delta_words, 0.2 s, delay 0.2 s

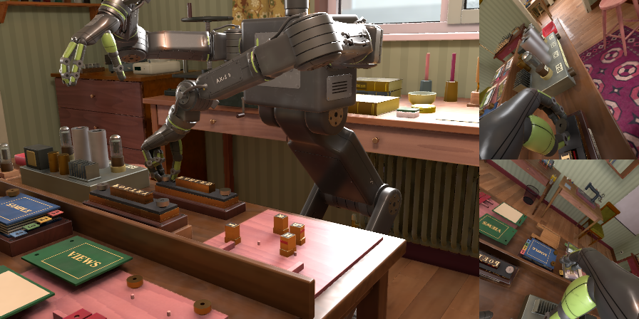R -315 86 1076, 0 100 0, -74 0 -67, 96, tips 15 -12 123, 21 106 124, 4 106 125, -13 107 122, -28 104 102. L -185 326 1111, 1 100 -1, 88 -1 -47, 17, tips 16 -31 124, 24 -64 126, 7 -62 125, -10 -42 56, -22 -41 51. Base. Camera 375, -1 25 97, 100 3 0

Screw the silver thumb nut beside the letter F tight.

R right 0 tipaway 0 L left 1 down 1 near 1 cw 31 close 14t500488497i499507498m500505498r500500500l500500500 B500500500
